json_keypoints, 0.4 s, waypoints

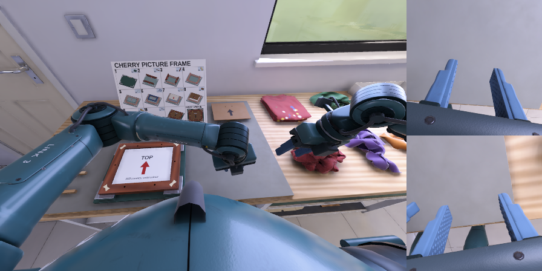R 332 -287 979, 22 18 -96, -1 -98 -18, 58. L 331 -124 910, 23 -22 -95, 3 -97 23, 41. Base. Head -4 48. Camera 108 -6 1321, 67 -5 -74, -7 -100 0
{"right": {"points": [305.9, -308.4, 1093.9, 332.0, -248.7, 985.8, 331.5, -325.3, 971.5]}, "left": {"points": [304.2, -97.6, 1023.9, 332.3, -153.6, 917.1, 330.7, -94.0, 903.0]}, "base": [0.0, 0.0, 0.000], "head": [-0.068, 0.834]}

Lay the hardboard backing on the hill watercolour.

{"right": {"points": [306.0, -308.1, 1094.0, 332.1, -248.4, 985.9, 331.6, -325.0, 971.6]}, "left": {"points": [304.2, -97.3, 1023.9, 332.3, -153.3, 917.1, 330.8, -93.8, 903.0]}, "base": [0.0, -49.8, 0.000]}
